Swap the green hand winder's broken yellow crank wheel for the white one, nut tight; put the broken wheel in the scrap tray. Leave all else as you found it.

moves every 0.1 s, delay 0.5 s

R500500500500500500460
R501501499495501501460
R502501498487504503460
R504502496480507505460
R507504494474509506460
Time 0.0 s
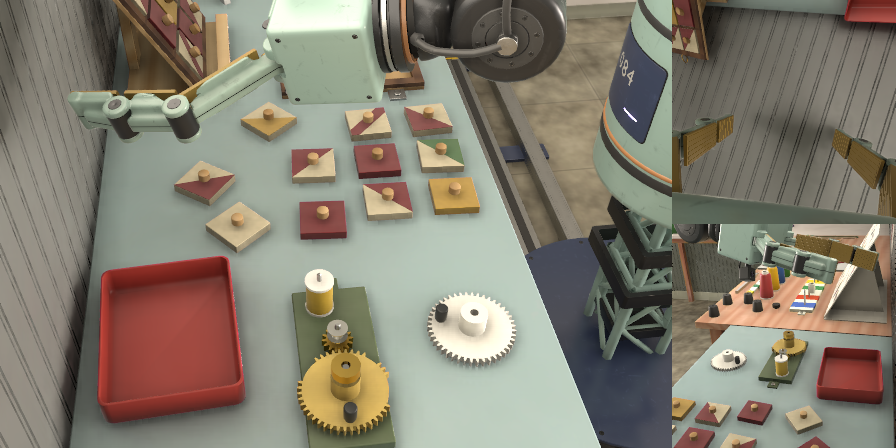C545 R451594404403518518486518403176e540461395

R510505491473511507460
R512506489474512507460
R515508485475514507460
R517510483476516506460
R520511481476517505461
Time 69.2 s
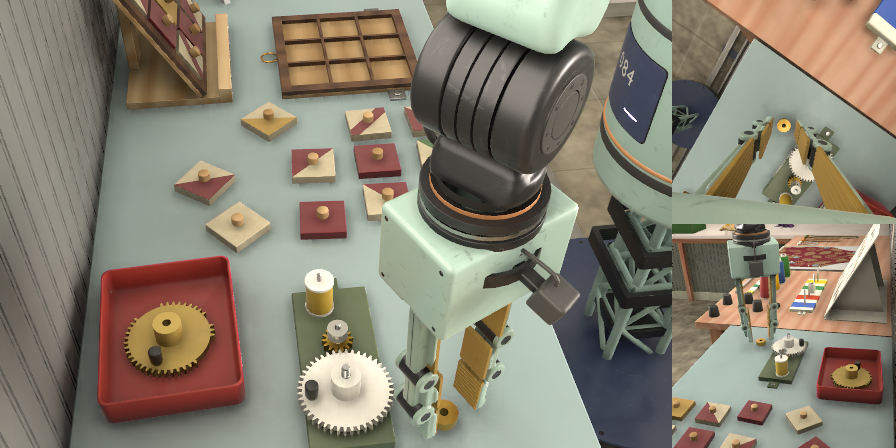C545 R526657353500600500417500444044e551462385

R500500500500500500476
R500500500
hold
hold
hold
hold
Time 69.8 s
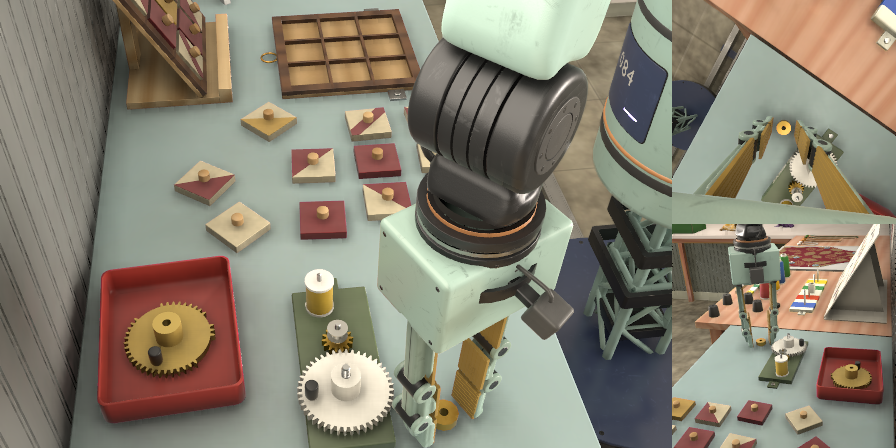C545 R526661353501600500416500445044e549465383

R500500500500500500494
hold
hold
R500496501500499501500
R500491501500497501500
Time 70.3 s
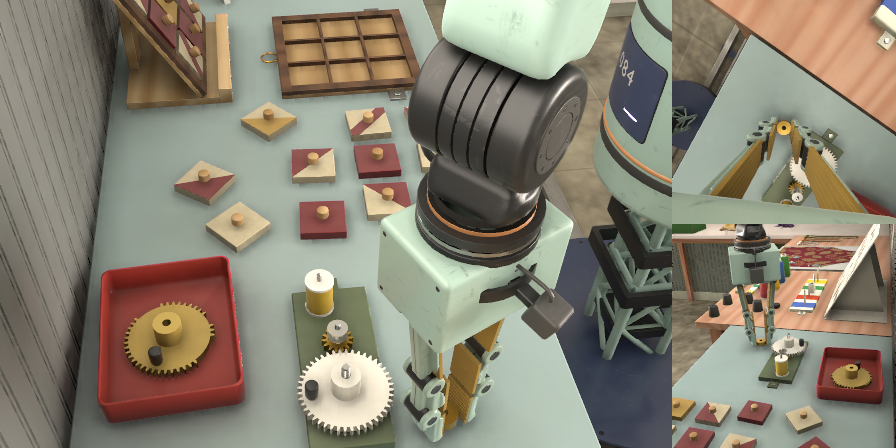C545 R526661353501600500416500445025e549465383

R501486500500491500500
R500483499500485500500
R500481500500483500500
R500480500500483500500
R499480500500482500500
R499482500501482499500
R497484500501482499500
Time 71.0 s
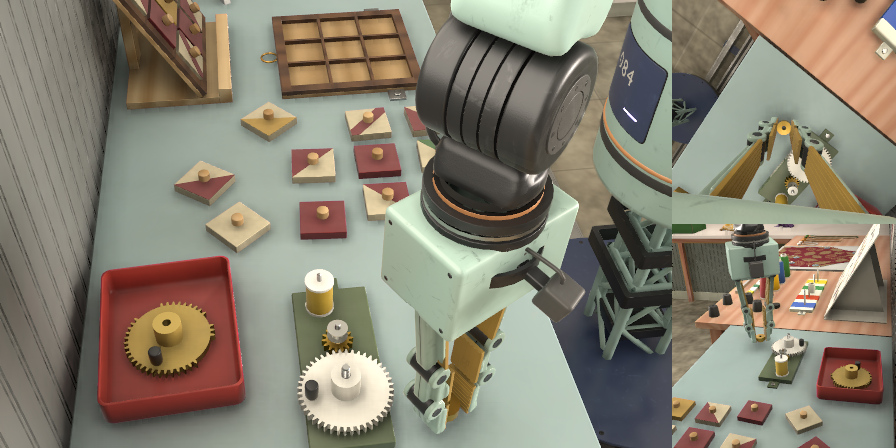C545 R526657354500600500422500437025e551462385

R495486501500483500500
R491488502500483500500
R488491503500482500500
R485494503500483500500
R482497503500483500500
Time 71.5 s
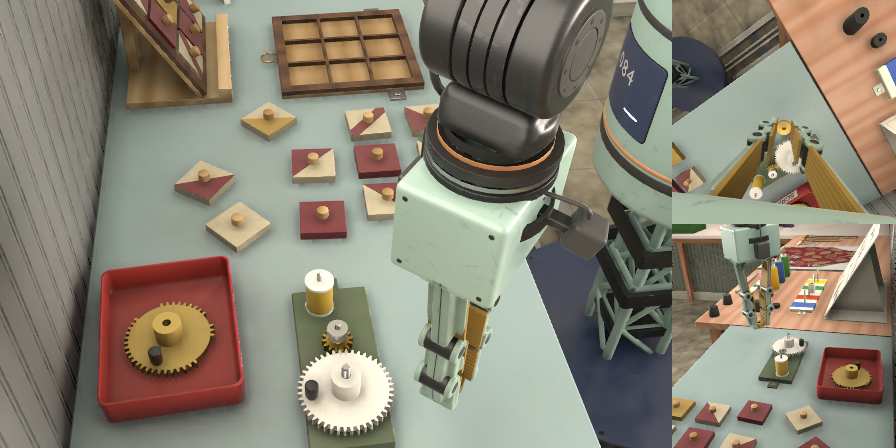C545 R526646354500600500448500415025e555454391

R479499504500483501500
R478500505500483501500
R478500505500482501500
R478500505500482501500
R480501504500483501500
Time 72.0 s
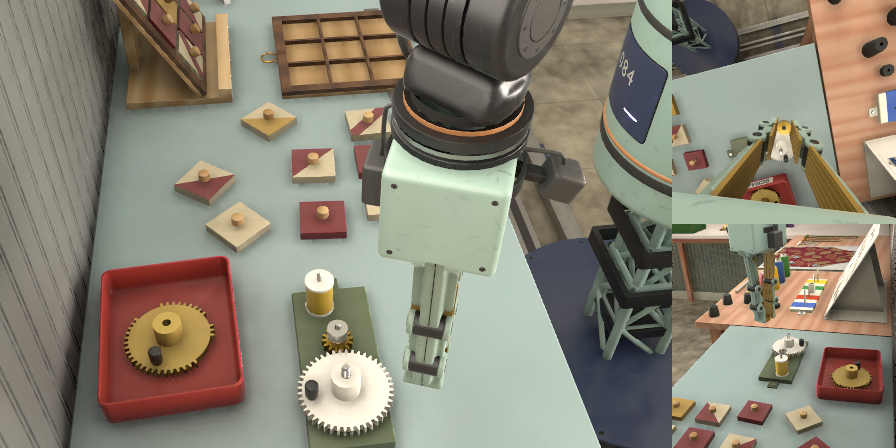C545 R520641355500600500479500402025e554451396

R482502504500483501500
R487506503500484501500
R494509501500487501500
R498508500500492501500
R499505500500495501500
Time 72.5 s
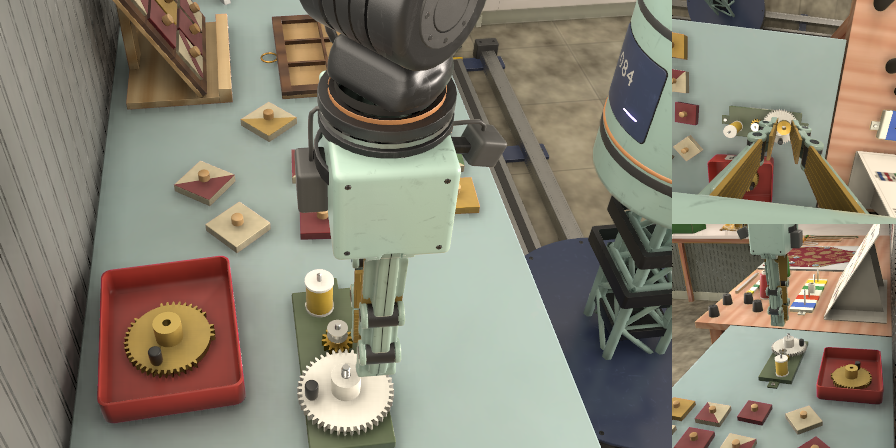C545 R509641357501600500510500401025e548453399

R500502500
hold
hold
hold
R500502500
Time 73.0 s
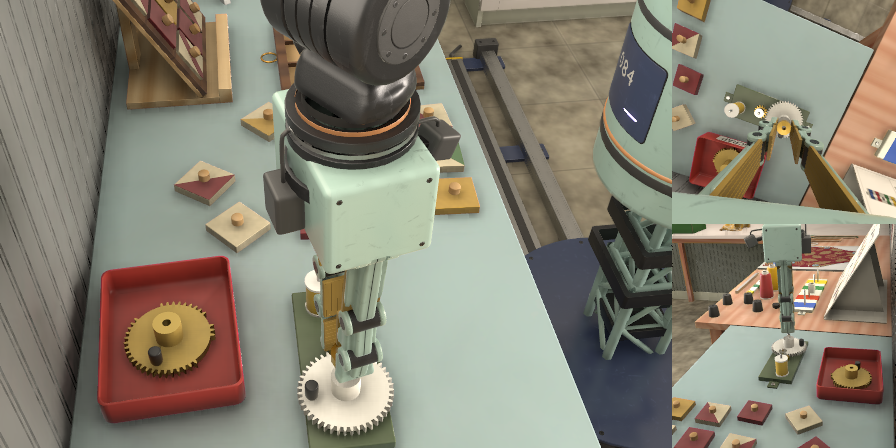C545 R503645358500600500537500407025e543456399

R501503500
R500504500
R500504500
R500505500
R500505500
R500504500
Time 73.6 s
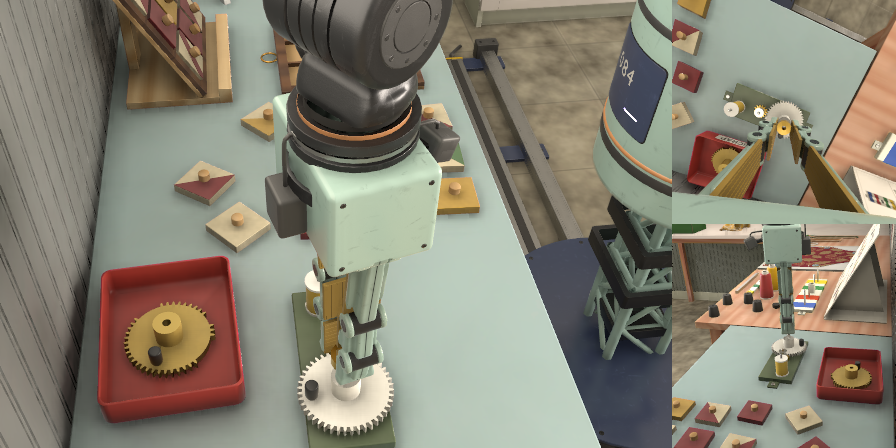C545 R503645358500600500538500407025e543457398

R500503500
R500502500
hold
hold
R500502500500517500500
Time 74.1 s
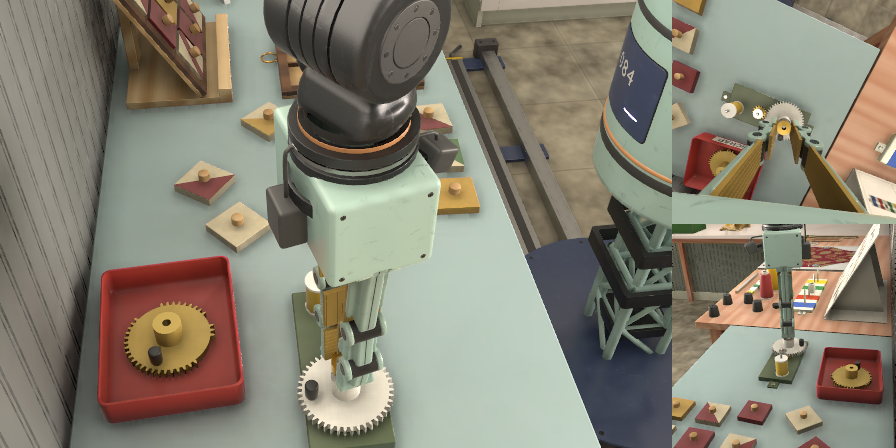C545 R503648358500600500538500407025e542458397

R500502500500535500500
R500502500500541500500
R500502500500541499500
R500502500500541500500
R500502500500541500500
R501502500500541500500
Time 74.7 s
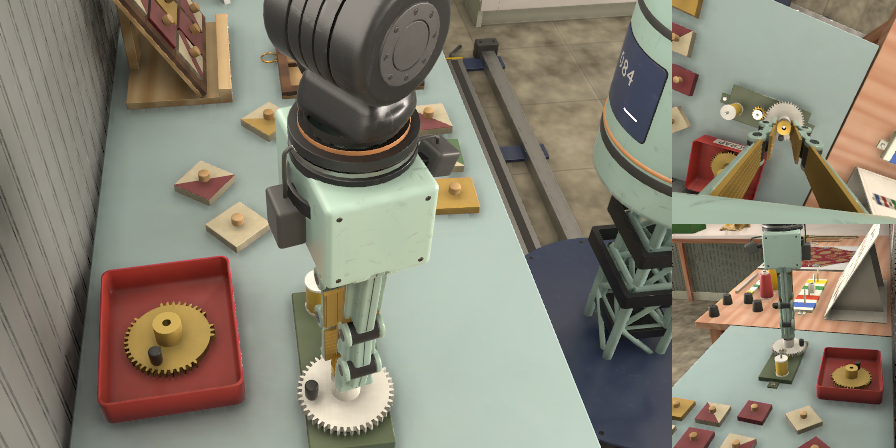C545 R503648358500600500528500404025e542459397

R500502500500541499500
R500502500500541500500
R500502501500541500500
R501502501500541500500
R501502501500541500500
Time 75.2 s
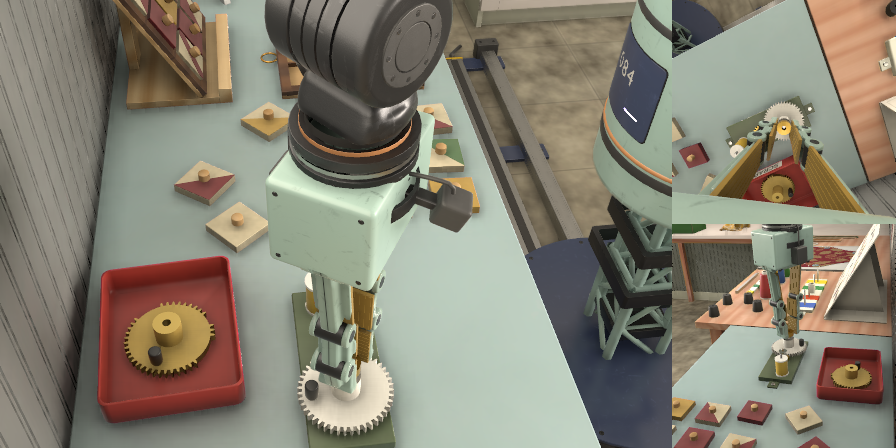C545 R503648358500600500453500412025e542459397

R501502500500541500500
R501502501500541500500
R501502501500541500500
R501502501500541500500
R501502501500541500500
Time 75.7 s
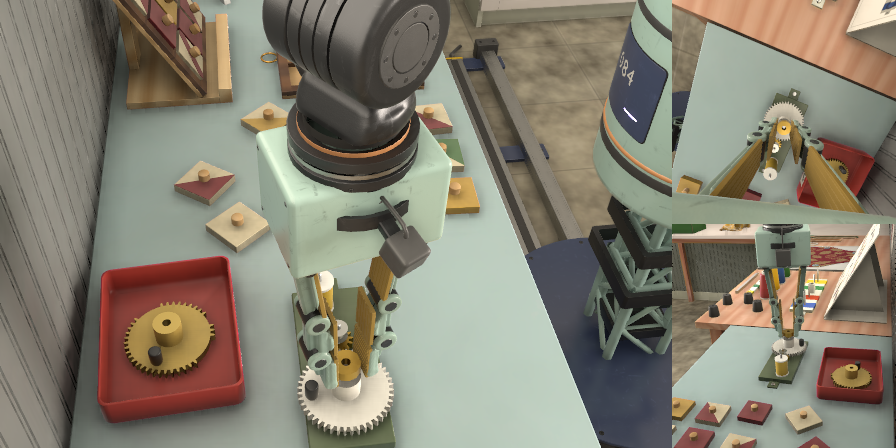C545 R503648358500600500404500471025e542459397

R501502501500541500500
R501502501500541500500
R501502501500541500500
R501502501500541500500
R501502500500541500500
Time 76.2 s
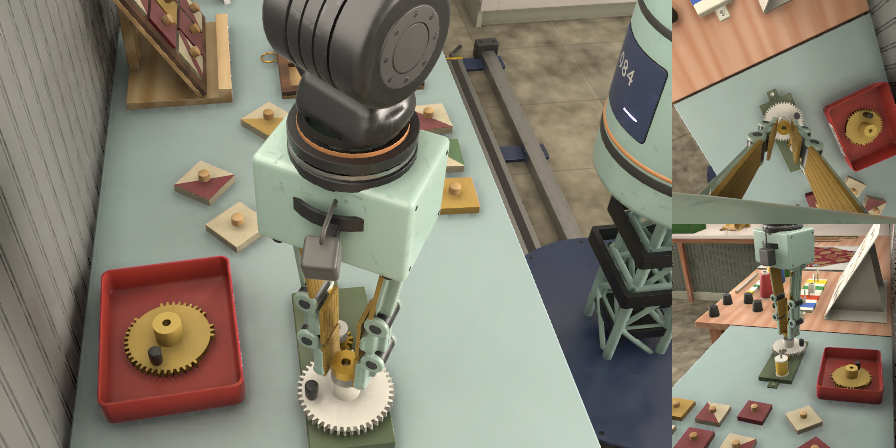C545 R503648358500600500412500547025e542459397

R501502500500541500500
R501502500500541500500
R501502500500541500500
R501502500500541500500
R501502500500541500500
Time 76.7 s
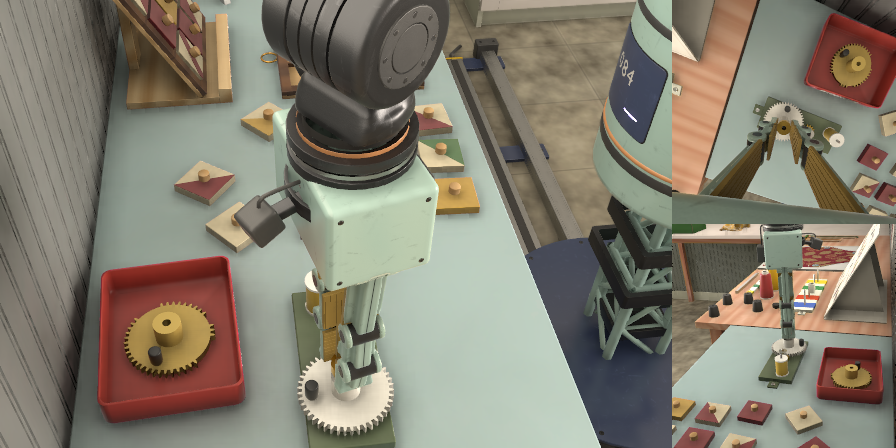C545 R503648358500600500470500596025e542459397

R501502500500541500500
R501502500500541500500
R501502500500541500500
R501502500500541500500
R501502500500541500500
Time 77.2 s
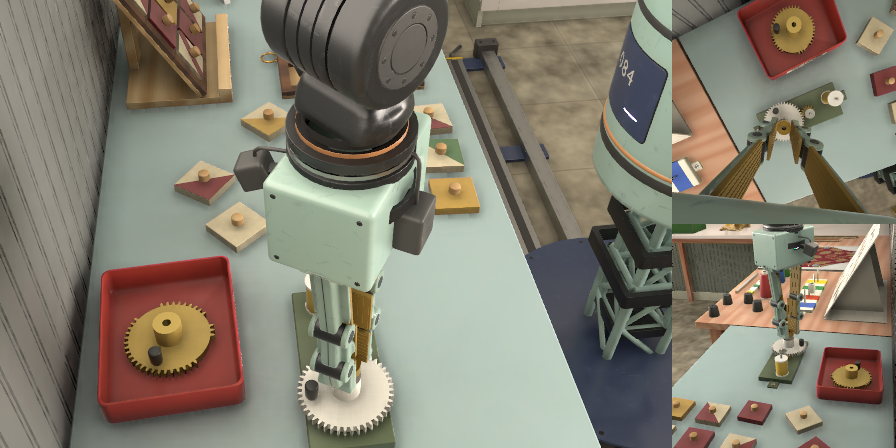C545 R503648358500600500539500592025e542459397

R501502500500541500500
R501502500500541500500
R501502500500541500500
R501502500500536500510
R501502500500521500500
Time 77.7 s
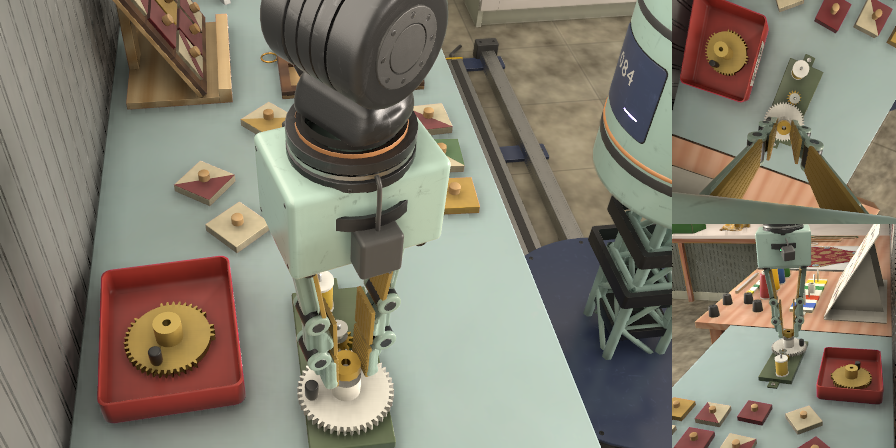C545 R503648358500600500595500530025e542459397

R501502500500508500500
hold
hold
hold
hold
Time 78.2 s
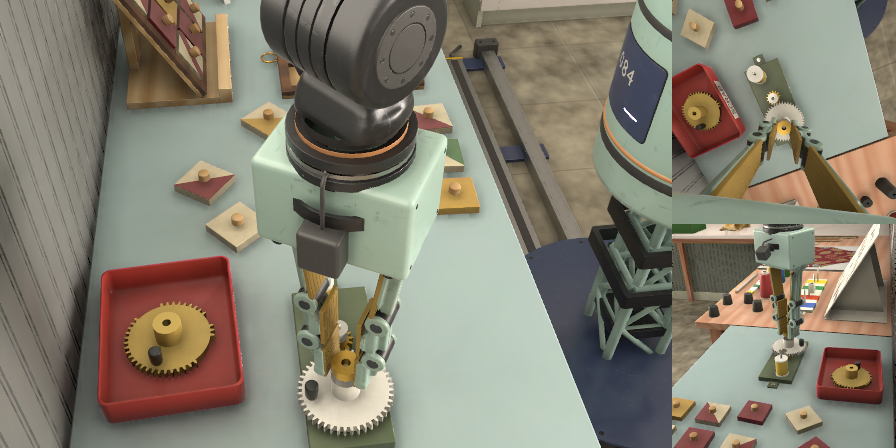C545 R503648358500600500593500462025e541459397

hold
hold
hold
R500500500500483500500
R500500500500466500500
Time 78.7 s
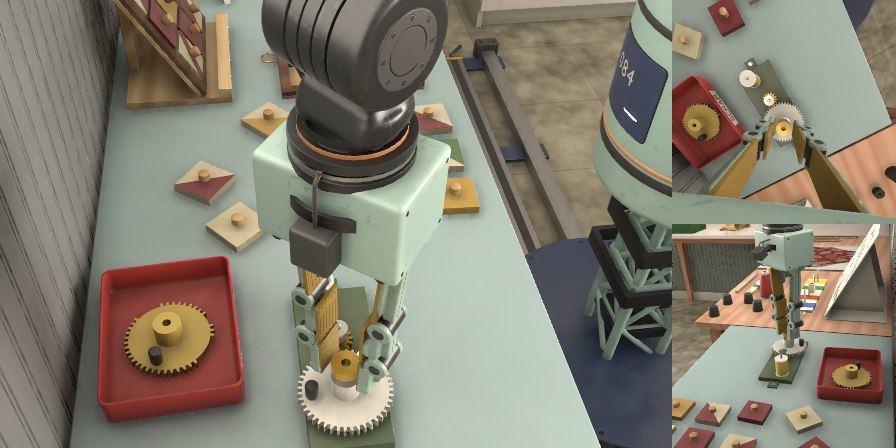C545 R503649358500600500587500451035e541459396

R500500500500460500500
R500500500500460500500
R500500500500460500500
R500500500500460500500
R500500500500460500500
R500500500500460500500
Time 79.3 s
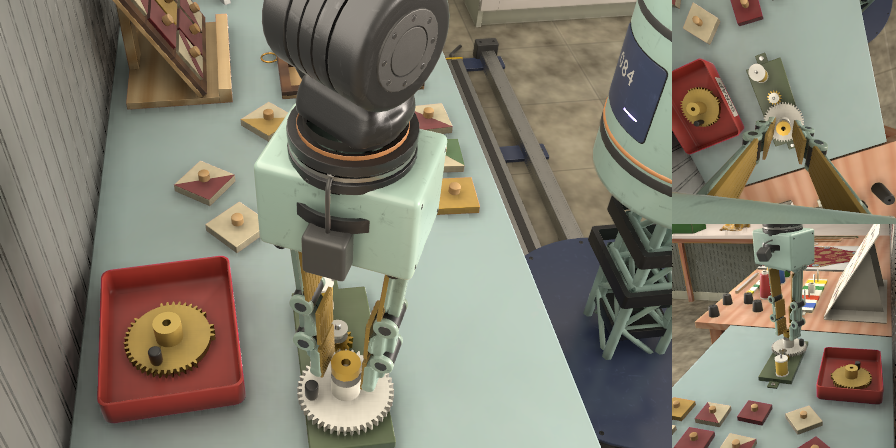C545 R503649358500600500597500475035e541459396

R500500500500460500500
R499500500500460500500
R499500500500460500500
R500500500500460500500
R500500500500460500500
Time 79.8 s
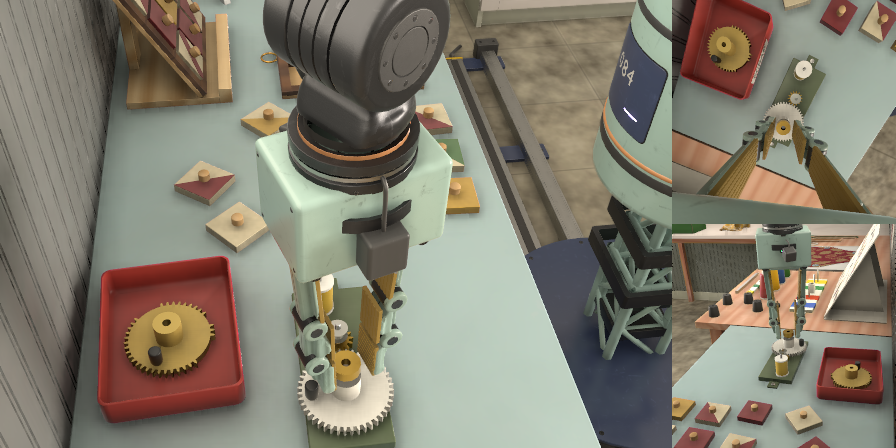C545 R503649358500600500590500543035e541459396

R500499500500460500500
R500500500500460500500
R500500500500460500500
R500500500500460500500
R500500500500460500500
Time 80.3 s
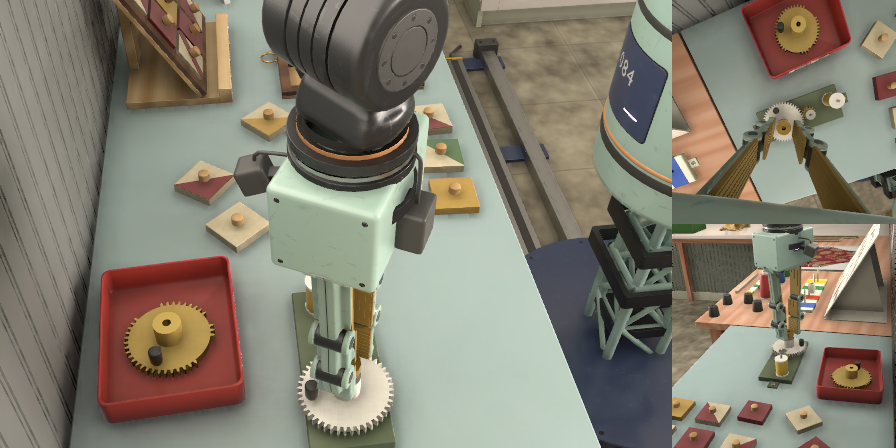C545 R503649358500600500535500594035e541459396

R500500500500460500500
R500500500500460500500
R500499500500460500500
R500500500500460500500
R500500500500460500500
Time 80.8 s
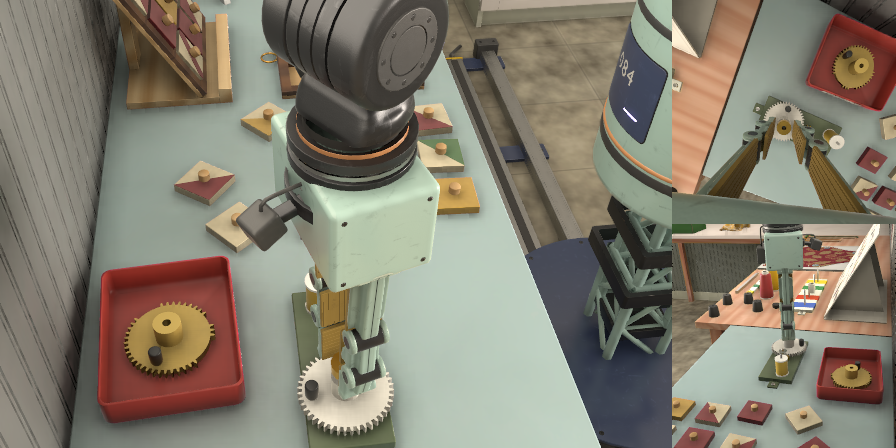C545 R503649358500600500460500592035e541459397

R500500500500460500500
R500500500500460500500
R500500500500460500500
R500500500500460500500
R500500500500460500500
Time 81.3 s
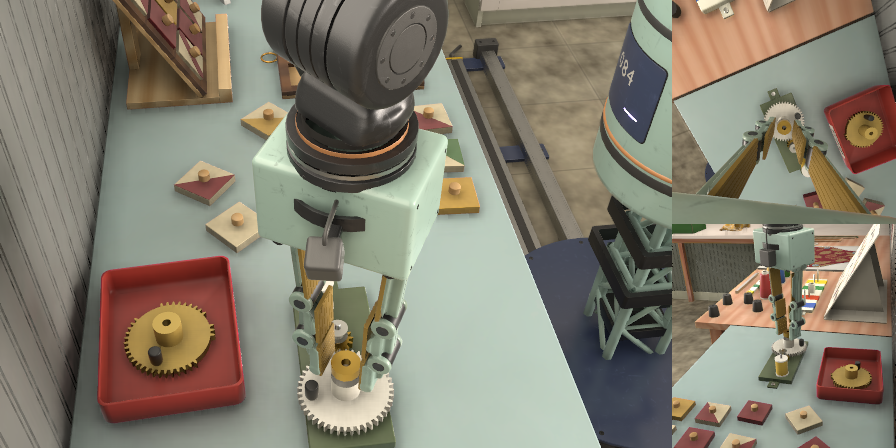C545 R503649358500600500405500530035e541459397

R500500500500460500500
R500499500500460500500
R500499499500460500500
R499500499500460500500
R499501500500460500500
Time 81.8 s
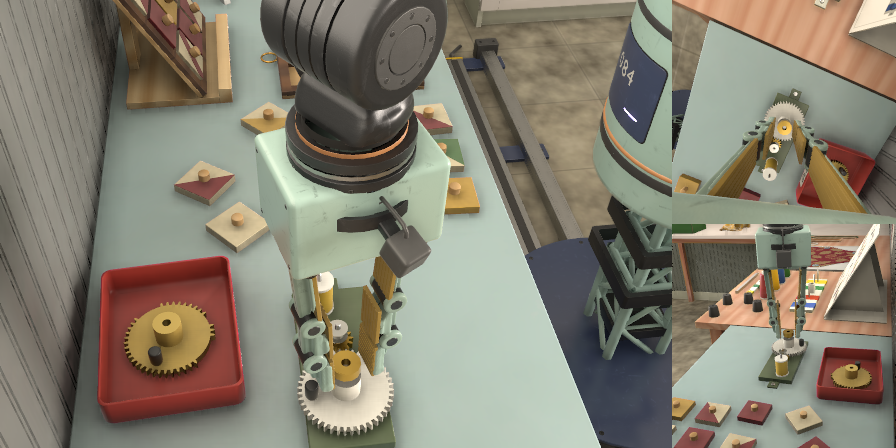C545 R503649358500600500411500455035e541459397

R500500501499460500500
R500500500499460500500
R500500500500466500486
R500500500500480500500
R500499500500493500500
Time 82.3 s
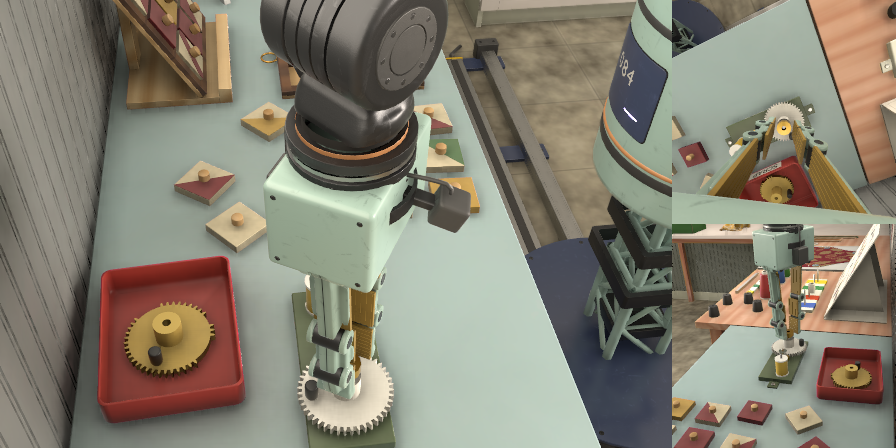C545 R503649358500600500468501405035e542459396

hold
hold
hold
R500501500500500500495
hold
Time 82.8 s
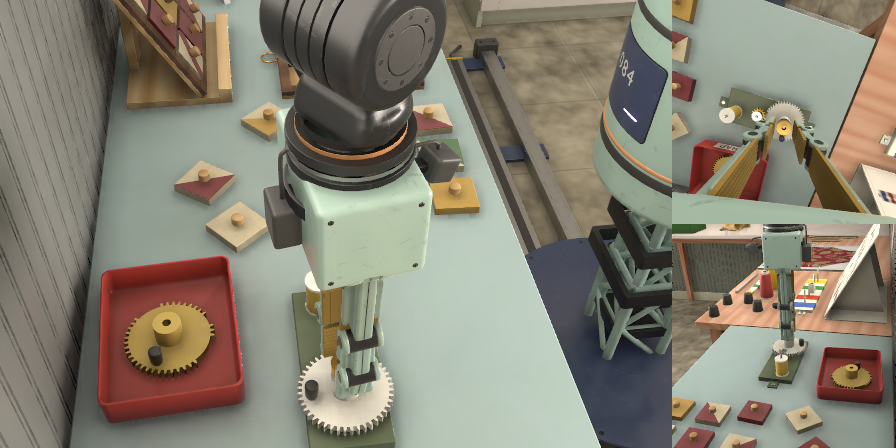C545 R503649358500600500529500404035e541459397

hold
R500501500500517500500
R500501500500534500500
R500501500501540500500
R500501500501541500500
R500501500500540500500
R500501500500540500500
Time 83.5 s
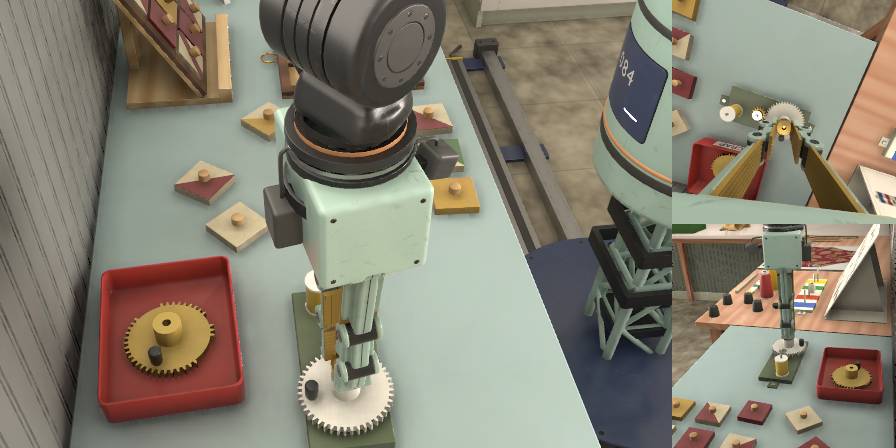C545 R503648358500600500532500405025e541459397

R500501500500540500500
R500501500500540500500
R500501500500540500500
R500501500500541500500
R500501500500540500500
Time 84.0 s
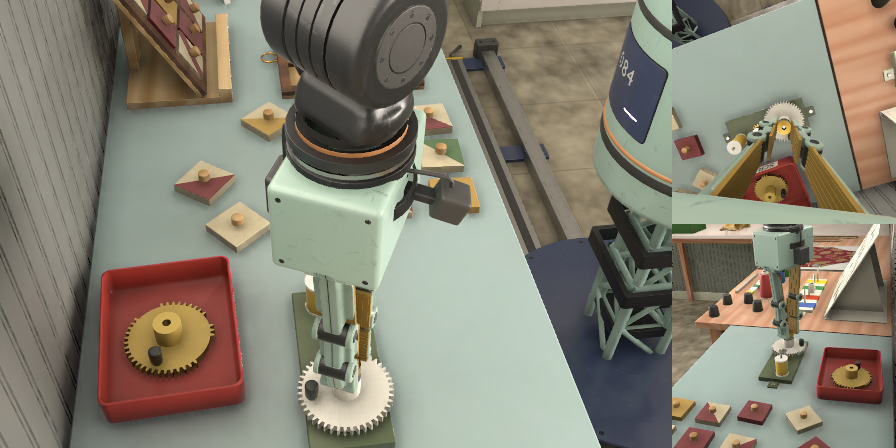C545 R503648358500600500461500408025e541459397

R500501500500540500500
R500501500500540500500
R500501500500540500500
R500501500500540500500
R500501500500540500500
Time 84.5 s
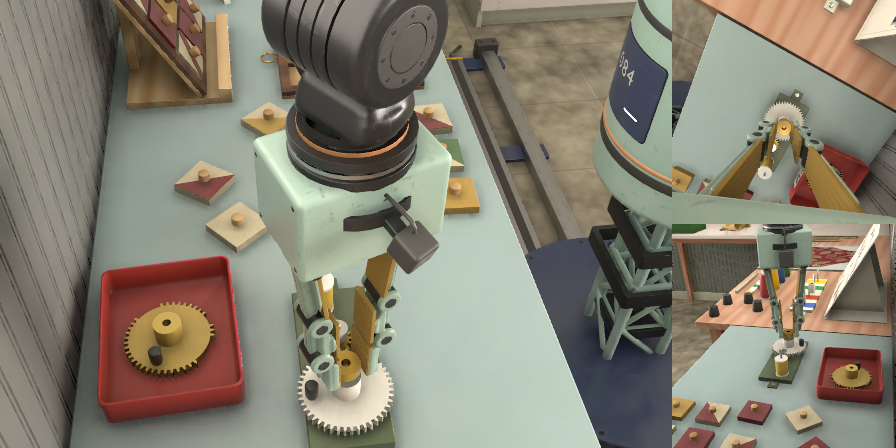C545 R503649358500600500408500461025e541459397

R500500500500540500500
R500501500500540500500
R500501500500540500500
R500500500500540500500
R500500500500540500500
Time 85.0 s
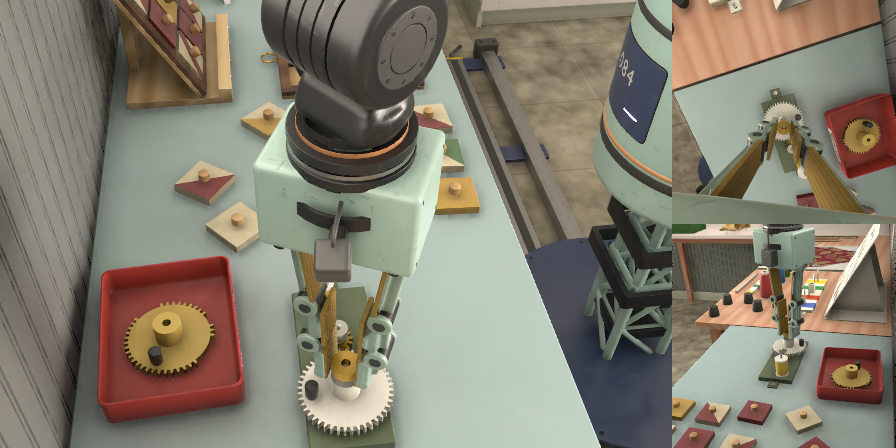C545 R503649358500600500407500537025e542459397

R500500500500540500500
R500500500500540500500
R500501500500540500500
R500501500500540500500
R500500500500540500500
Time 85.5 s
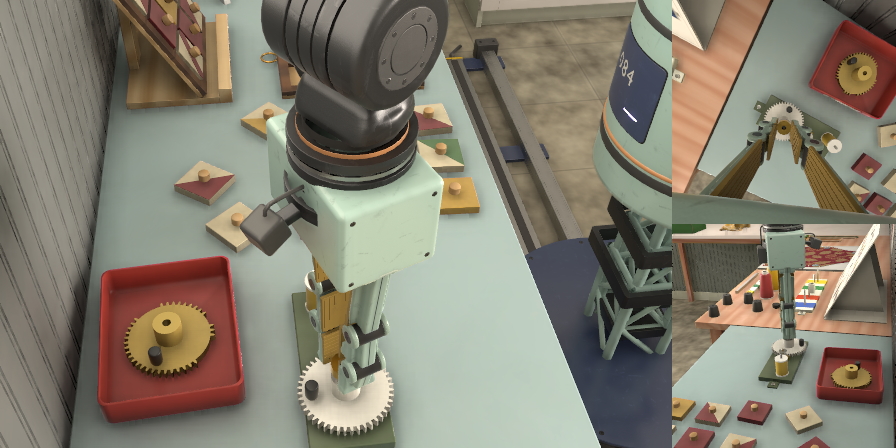C545 R503649358500600500452500588025e542459396

R500500500499540500500
R500500500500540500500
R500500500500540500500
R500501500500540500500
R500501500500540500500
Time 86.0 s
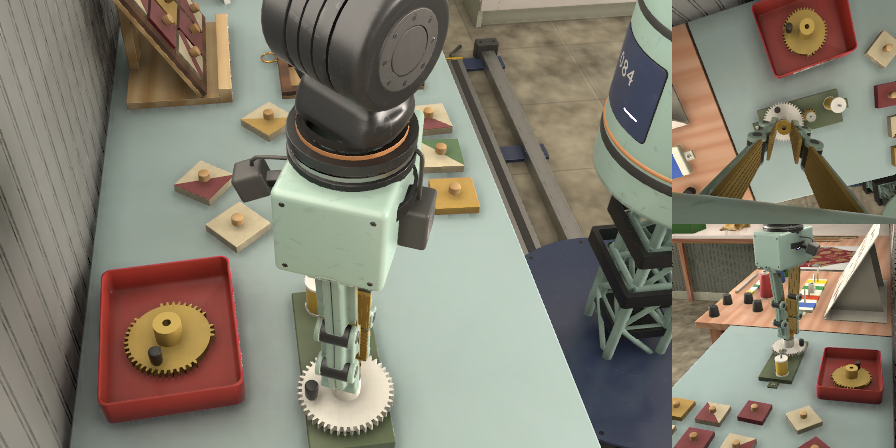C545 R503649358500600501534500594025e542459396

R500501500500540500500
R500500500500540500500
R500500500500540500500
R500500500500540500500
R500500500500534500510
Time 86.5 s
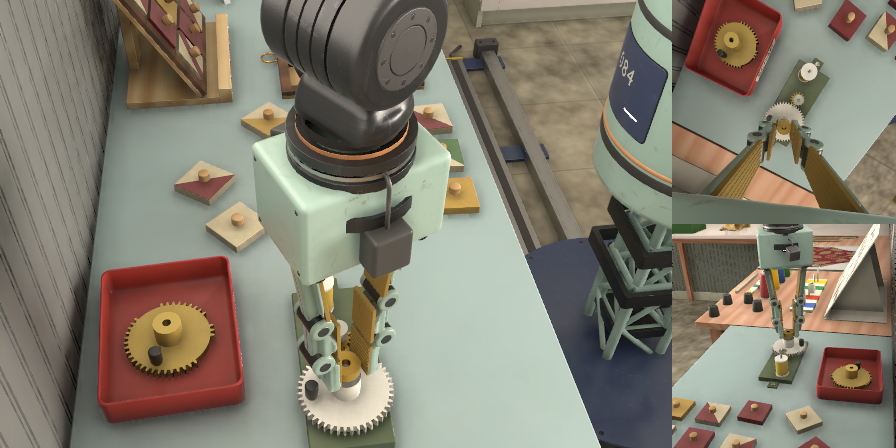C545 R503649358500600500587500550025e541459396

R500500500500520500500
R500500500500508500500
hold
hold
hold
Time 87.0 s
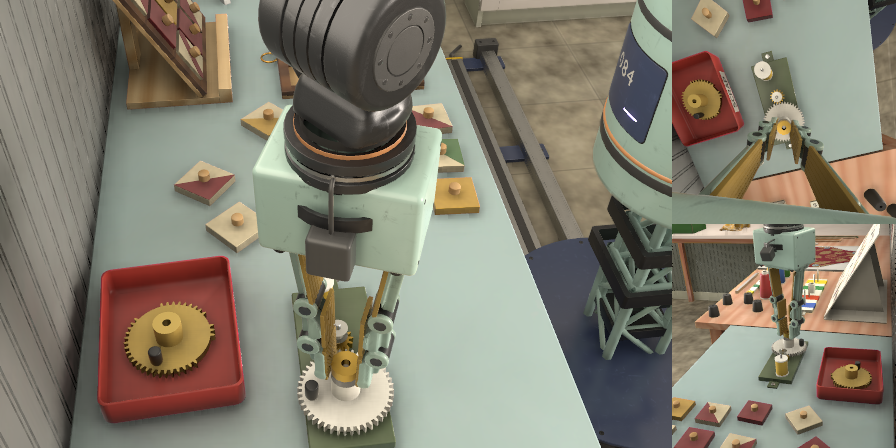C545 R503649358500600500595500468025e541459397

hold
R500500500500482500500
R500500500500465500500
R500500500500460500500
R500500500500460500500
R500500500500460500500
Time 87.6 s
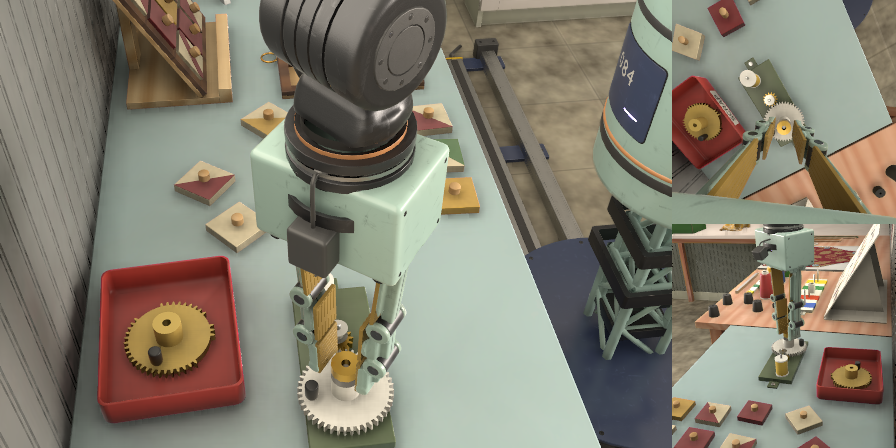C545 R503649358500600500587500450035e541459397

R500500500500460500500
R500501500500460500500
R500500500500460500500
R500500500500460500500
R500500500500460500500
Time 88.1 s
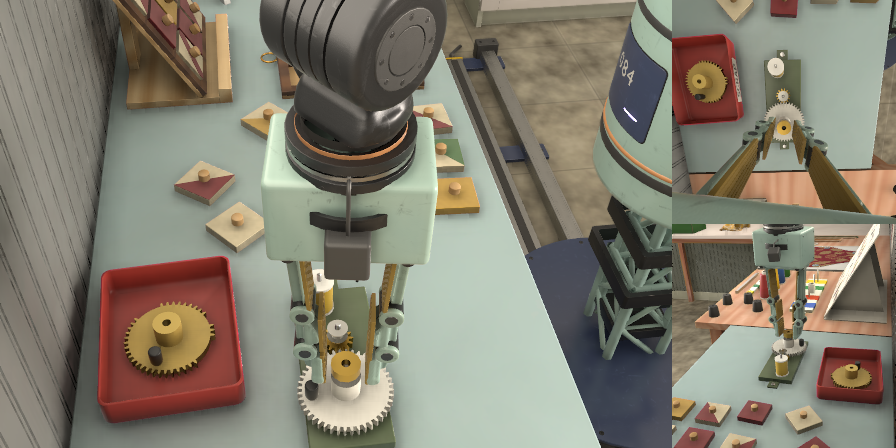C545 R503649358500600500600500505035e541459397

R500500500500461500500
R500500500500461500500
R500500500500460500500
R500500500500460500500
R500500500500460500500
